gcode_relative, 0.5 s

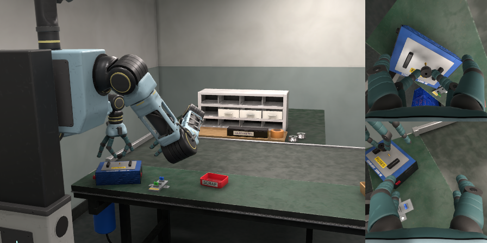R 545 -163 133, 30 64 -71, 91 -42 0, 112, tips 19 -66 131, 19 66 131, -19 67 131, -19 -66 131. L 492 38 105, 0 0 -100, 77 -64 0, 112, tips 19 75 127, 19 -75 127, -19 -18 130, -19 18 130. Base. Camera -917 -730 591, 92 31 -22, 31 -95 -2

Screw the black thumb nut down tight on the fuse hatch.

T1 G91 G1 X0.4 Y0.0 Z-0.8
T2 G91 G1 X-0.8 Y-1.0 Z-7.8
